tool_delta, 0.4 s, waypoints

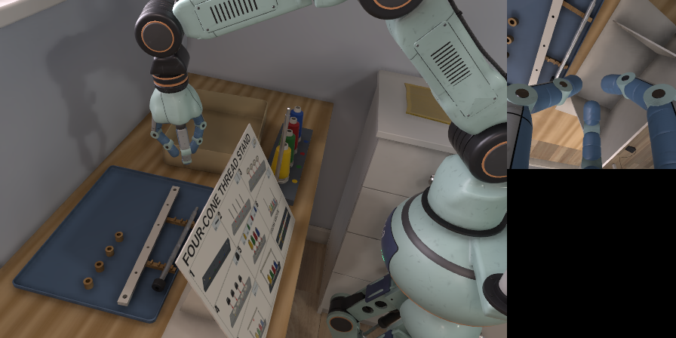R -89 481 655, 13 99 5, 97 -12 -22, 23, tips 0 -19 146, 17 10 146, -16 10 146. Base. Camera 751, 6 61 79, 99 -10 0

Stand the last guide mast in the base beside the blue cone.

R491481643490503498501t500500500i500500500m500500500 B500500500
